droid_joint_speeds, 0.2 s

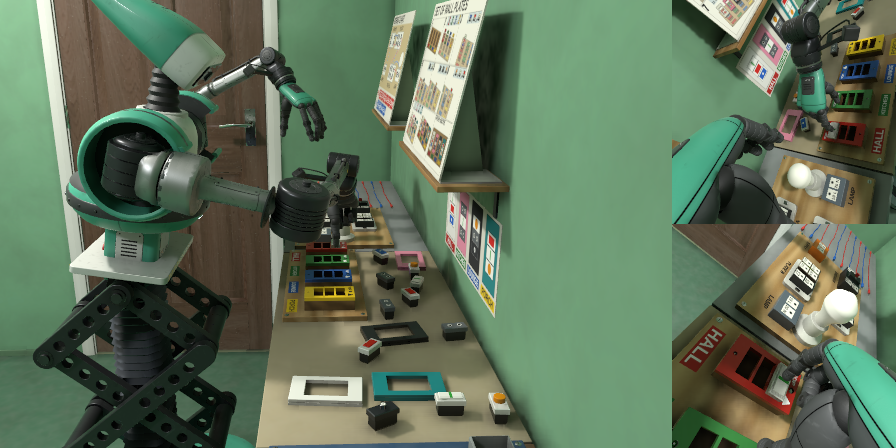R joints 84 8 -83 89 81 -63 -12, 415 173 74, 0 -8 -100, 1 100 -8, 42, tips 14 9 124, 16 88 126, 7 43 74, -10 40 66, -21 39 59. L joints 100 113 -60 124 125 -82 -27, 321 369 301, 2 0 -100, -71 70 -1, 96, tips 15 12 123, 21 -106 124, 4 -106 125, -13 -107 122, -28 -104 102. Torso joints 218. Base. Camera 369 -1270 546, 3 96 -29, 100 -3 0

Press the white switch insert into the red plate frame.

[0.03, 0.17, 0.07, 0.13, 0.02, -0.01, -0.16, 0.56, 0.000, 0.000, 0.000, -0.006, -0.014, -0.005, 0.000, 0.000, 0.000, 0.000, 0.000, 0.000, 0.000, 0.000, 0.000, -0.01, -0.01, 0.00, 0.00, -0.01, 0.01, 0.01, 0.00, 0.000, 0.000, 0.000, 0.000, 0.000, 0.000, 0.000, 0.000, 0.000, 0.000, 0.000, 0.000, 0.000, 0.000, 0.000, 0.002, 0.000, 0.000, 0.00]
